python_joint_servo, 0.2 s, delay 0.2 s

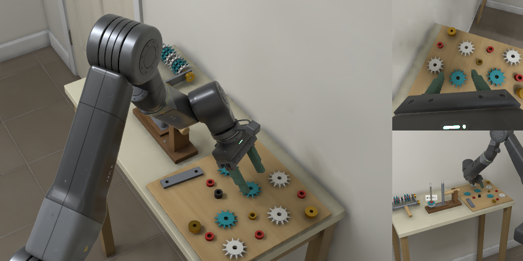R joints -8 51 88 -43 53 -56, 607 -90 56, 4 -54 -84, -100 -8 1, 66. Torso joints 492. Camera -207 -527 1102, 58 43 -70, 59 -80 0
arm.servo_j([-0.147, 0.896, 1.532, -0.749, 0.920, -0.973])
arm.gripper.move(0.066)
torso.move(0.492)

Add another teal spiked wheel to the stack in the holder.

arm.servo_j([-0.145, 0.908, 1.537, -0.761, 0.906, -0.959])
